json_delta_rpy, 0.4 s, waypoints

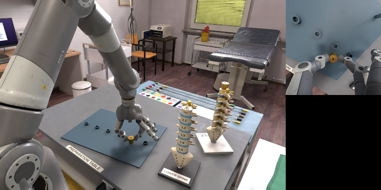R 503 233 832, 4 -2 -100, 87 -49 4, 23, tips 0 -25 176, 30 116 164, 0 21 177, -30 113 167. Base. Camera 111 -409 1405, 52 74 -43, 82 -57 1

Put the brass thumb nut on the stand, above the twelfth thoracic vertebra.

{"arm": {"position": {"x": 4.8, "y": -15.5, "z": 96.0}, "rotation": {"roll": 0.1, "pitch": -0.2, "yaw": 3.5}, "grip": 0.05, "thumb": {"thumb_x": 0.0, "thumb_y": 7.7, "thumb_z": -2.0}, "index": {"index_x": 0.0, "index_y": -12.5, "index_z": 8.4}, "middle": {"middle_x": 0.0, "middle_y": -10.2, "middle_z": -3.4}, "ring": {"ring_x": 0.0, "ring_y": -3.6, "ring_z": 2.5}}, "base": {"forward": 0.1, "left": 0.0, "turn_left": 0.0}}
